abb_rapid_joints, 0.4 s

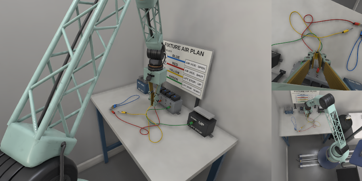R joints 59 41 107 0 31 18, 419 -643 933, 0 -1 -100, 97 23 0, 13. Torso joints 155. Camera -235 -86 1485, 74 -47 -48, -54 -84 0
MoveAbsJ [58.7,40.8,107.1,-0.4,31.4,18.3], vmax, fine, tool0;
g_MoveTo 12.7;
Set_torso [155.0];

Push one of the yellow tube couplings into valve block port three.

MoveAbsJ [60.0,43.5,103.8,-1.0,31.6,29.6], vmax, fine, tool0;
g_MoveTo 6.8;
